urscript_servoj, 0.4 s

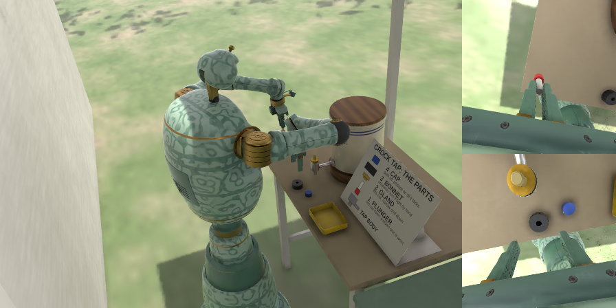R joints 87 17 -108 104 -126 85 -97, 376 -33 128, 0 1 -100, -30 -95 0, 66. L joints 80 42 -88 94 105 -95 64, 503 212 173, 9 -3 -100, -31 -95 0, 11. Torso joints 418. Base. Camera -660 -1300 1341, 41 72 -56, 82 -56 -13
servoj([1.5217, 0.2981, -1.8891, 1.8160, -2.2005, 1.4890, -1.6994]) # right
rq_move(103) # right
servoj([1.3982, 0.7327, -1.5306, 1.6472, 1.8322, -1.6612, 1.1155]) # left
rq_move(230) # left
set_torso([0.418])
set_base([0.000, 0.000, 0.0000])

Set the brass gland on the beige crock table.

servoj([1.6670, 0.3298, -1.8404, 1.7231, -2.0420, 1.5693, -1.9069]) # right
rq_move(255) # left
set_base([0.000, 0.000, 0.0002])
